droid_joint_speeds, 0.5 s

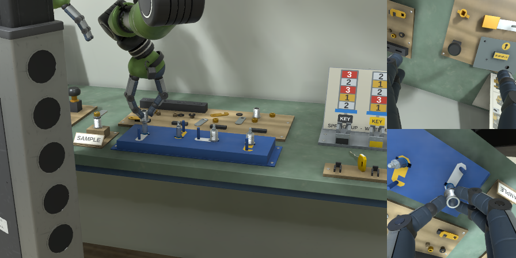R joints -65 -21 101 -35 -85 -80, 223 -39 81, -7 4 -100, -86 51 8, 9, tips 0 -14 145, 12 12 147, -12 11 147. L joints 14 -30 130 -31 -110 -77, 243 297 215, 8 -12 -99, -57 81 -15, 126, tips 0 75 145, 12 -74 147, -12 -74 147. Torso joints 833. Base. Camera -737 -1037 552, 70 62 -35, 65 -76 -1

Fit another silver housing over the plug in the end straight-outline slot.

[0.01, 0.03, -0.13, -0.01, 0.09, 0.05, 1.00, 0.000, 0.000, 0.000, 0.000, -0.002, -0.001, 0.000, 0.000, 0.000, 0.00, 0.00, 0.00, 0.00, 0.00, 0.00, 0.00, 0.000, 0.000, 0.000, 0.000, 0.000, 0.000, 0.000, 0.000, 0.000, 0.000, 0.000, 0.000, 0.000]
